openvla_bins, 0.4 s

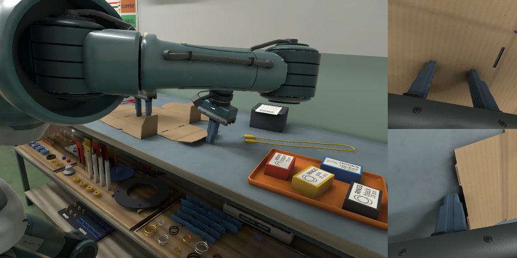R 52 28 769, -18 88 45, -72 -43 55, 0. L -199 -54 975, -4 94 35, -75 -26 61, 50. Base. Camera 307, 4 -94 -34

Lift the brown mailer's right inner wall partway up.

125 130 131 135 125 134 0 128 128 128 128 128 128 117 128 128 128
